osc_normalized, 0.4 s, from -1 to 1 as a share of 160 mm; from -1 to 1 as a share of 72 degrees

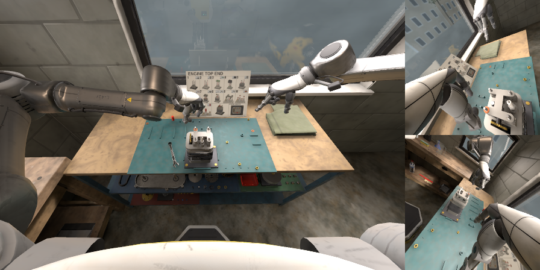R 577 -295 298, 0 0 -100, 17 99 0, 72, tips 9 -10 133, 17 110 135, 7 47 80, -11 43 71. L 558 34 271, 3 -3 -100, -70 71 -4, 16, tips 16 -28 122, 17 -73 124, 7 -47 80, -11 -44 71. Base. Head 0 50. Camera 133 -1 670, 64 0 -77, 0 -100 0

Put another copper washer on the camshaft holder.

[0.158, -0.050, -0.278, 0.003, -0.004, -0.084, -0.05, 0.015, 0.087, 0.004, -0.001, -0.082, 0.009, 0.000, 0.000, 0.000, 0.000, 0.000, 0.000, 0.025, 0.333, 0.033, 0.001, 0.007, 0.032, 0.69, 0.000, 0.000, 0.000, 0.000, 0.000, 0.000, 0.000, 0.000, 0.000, 0.000, 0.000, 0.000, 0.000, 0.000, 0.000, 0.000, 0.000]
